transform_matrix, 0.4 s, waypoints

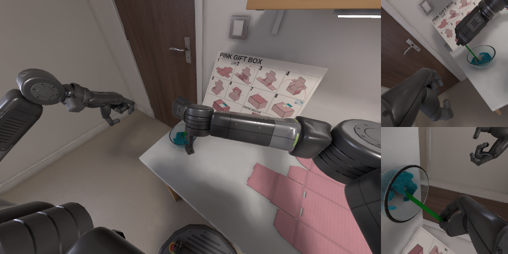R 522 229 927, 84 0 -55, 0 100 0, 0, tips 14 40 123, 22 51 125, 7 50 125, -10 43 56, -22 42 51. L 369 432 953, 8 -2 -100, -96 26 -8, 22, tips 16 -21 107, 16 -73 108, 6 -44 74, -10 -40 66, -22 -39 59. Base. Head 24 38. Camera 149 39 1270, 61 32 -73, 40 -91 -6
right matrix: -0.545 0.002 0.838 0.522 0.001 1.000 -0.002 0.229 -0.838 -0.001 -0.545 0.927; gripper: 0.000; thumb: 0.014 0.040 0.123; index: 0.022 0.051 0.125; middle: 0.007 0.050 0.125; ring: -0.010 0.043 0.056; little: -0.022 0.042 0.051
left matrix: -0.257 -0.963 0.081 0.369 -0.966 0.256 -0.023 0.432 0.001 -0.084 -0.996 0.953; gripper: 0.022; thumb: 0.016 -0.021 0.107; index: 0.016 -0.073 0.108; middle: 0.006 -0.044 0.074; ring: -0.010 -0.040 0.066; little: -0.022 -0.039 0.059
base: 0.000 0.000 0.000
head: 0.418 0.670

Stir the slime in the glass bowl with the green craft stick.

right matrix: -0.543 0.001 0.840 0.500 0.001 1.000 -0.001 0.242 -0.840 0.000 -0.543 0.927; thumb: 0.015 0.066 0.111; index: 0.020 0.038 0.120; middle: 0.004 0.036 0.116; little: -0.021 0.041 0.051
left matrix: -0.258 -0.963 0.081 0.369 -0.966 0.257 -0.023 0.432 0.001 -0.084 -0.996 0.953; ring: -0.010 -0.040 0.065; little: -0.021 -0.039 0.059
head: 0.416 0.670
